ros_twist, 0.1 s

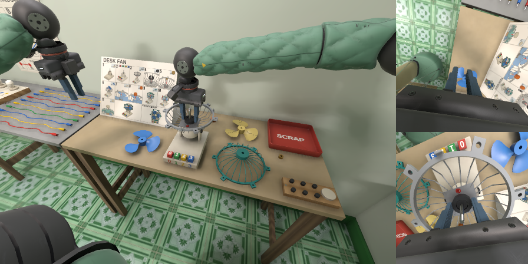R 616 254 136, 0 0 -100, 1 100 0, 43. L 459 603 247, 0 0 -100, 100 9 0, 20. Camera 138 37 509, 71 27 -65, 36 -93 0

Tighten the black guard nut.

right_twist: {linear: {x: 0.000, y: 0.000, z: 0.000}, angular: {x: 0.00, y: 0.01, z: -1.36}}
right_gripper: {position: 0.034}
left_twist: {linear: {x: 0.000, y: 0.000, z: 0.000}, angular: {x: 0.00, y: 0.00, z: 0.00}}
left_gripper: {position: 0.020}
